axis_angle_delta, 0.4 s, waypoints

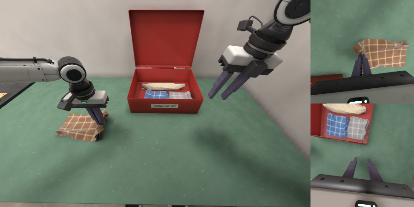R 457 -233 1012, 14 11 -98, 0 -99 -11, 40. L 440 254 863, -1 4 -100, -6 100 4, 4. Base. Head 0 46. Camera 151 0 1281, 70 0 -72, 0 -100 0

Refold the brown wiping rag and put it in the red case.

right position: 0.0 0.0 0.0
left position: 0.9 5.9 3.6; rotation: -0.94 -0.02 -0.34 10.2; gripper: 0.0
base: 0.0 0.0 0.0
